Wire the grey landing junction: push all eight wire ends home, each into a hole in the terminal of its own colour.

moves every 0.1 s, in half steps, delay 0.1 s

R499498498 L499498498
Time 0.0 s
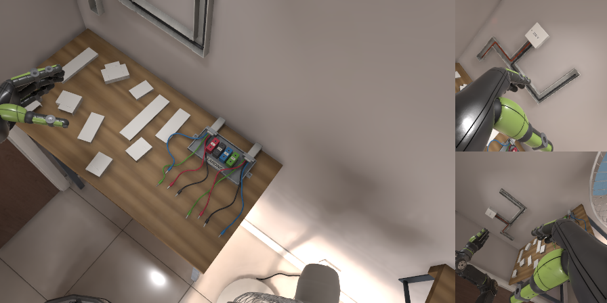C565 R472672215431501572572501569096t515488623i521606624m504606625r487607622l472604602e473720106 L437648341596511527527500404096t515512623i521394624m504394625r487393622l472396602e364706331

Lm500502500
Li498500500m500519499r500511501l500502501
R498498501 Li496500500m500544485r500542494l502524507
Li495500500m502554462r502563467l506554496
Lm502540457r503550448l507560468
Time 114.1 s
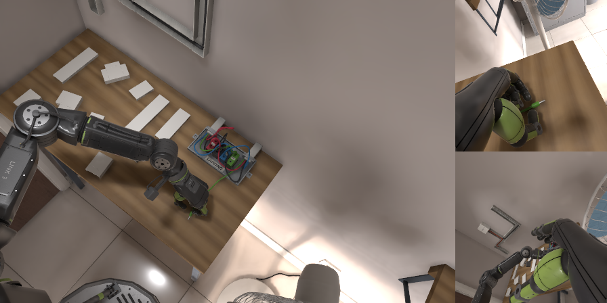C565 R507665231431501572573501569096t515488623i521606624m504606625r487607622l472604602e508712122 L499757318488597481408496539008t517469606i518436608m506456574r490460566l479461559e411689347

hold
L503508498501502497500
L510518496
L510522496501502497500
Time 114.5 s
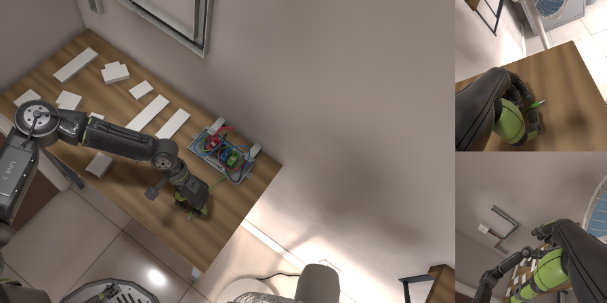C565 R507665231431501573573501569096t515488623i521606624m504606625r487607622l472604602e508712122 L499758318489598482408497540008t517469606i518436608m506456574r490460566l479461559e411689347

L507520496501504497500
L502516496501502497500
L500512500
hold
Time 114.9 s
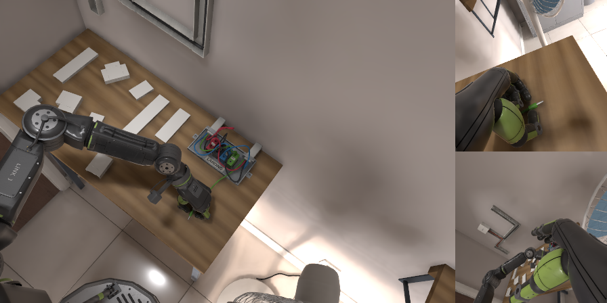C565 R507665231431501573573501569096t515488623i521606624m504606625r487607622l472604602e508713122 L501762317490598482409498541008t517469606i518436608m506456574r490460566l479461559e414693347

L496504500
Lt500496500i500505500
hold
hold
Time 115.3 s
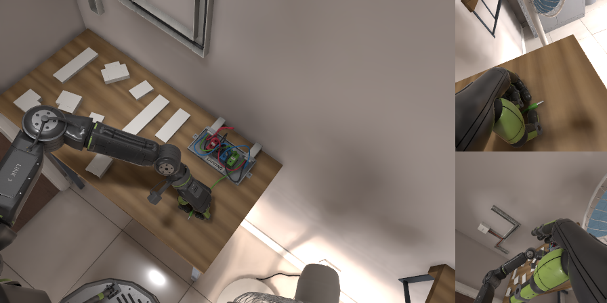C565 R507665231431501572573501569096t515488623i521606624m504606625r487607622l472604602e507713122 L501763317490598482409499541006t517468606i518437607m506456574r490460566l479461559e414693347

Li500504500
Lt500498501i500504501
Li500504501
Lt500503500i501504500
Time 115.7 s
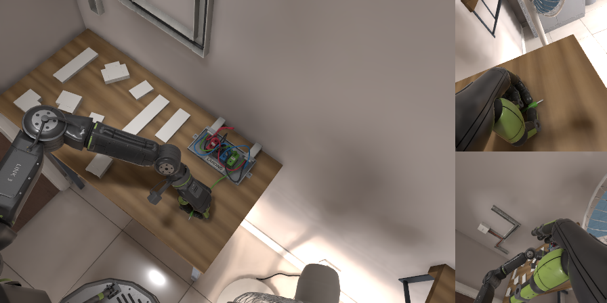C565 R507665231431501573573501569096t515488623i521606624m504606625r487607622l472604602e508712122 L501763317490598482409499541000t518465606i518443607m506456574r490460566l479461559e413693347

Lt500502500i500501500
Lt501496497i501504497m500500499r500500499l500500499
Lt501489495i501508495m500500497r500500497l500500497
Lt501487493i502511493
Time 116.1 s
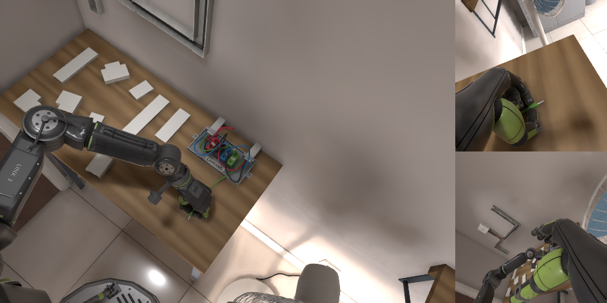C565 R507665231431501573573501569096t515488623i521606624m504606625r487607622l472604602e508712122 L501763317490598482409499541000t518465605i519445607m506456574r490460566l479461559e414693347

Lt501489495m500500497r500500497l501499497
Lt501488494i502512494m500500497r500500497
Lm500500497r500500497l501499498
Lm500500497r500500497l500500498
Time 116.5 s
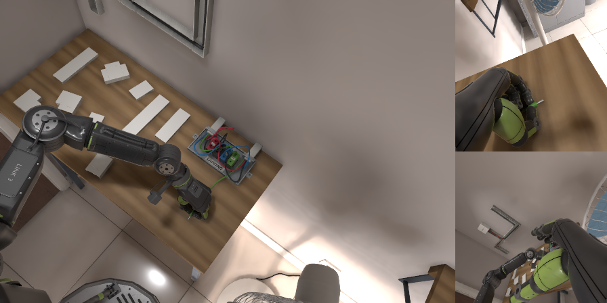C565 R507665231431501572573501569096t515488623i521606624m504606625r487607622l472604602e508712122 L501763317490598482409499541000t518463605i520446607m506456570r490460562l479460555e413693347

Lt501487493i501512493m500500497r500500497l500500498
hold
L494498499t503480488i503518487m500500497r500499498l500499498
L496492500t504473480i505524479
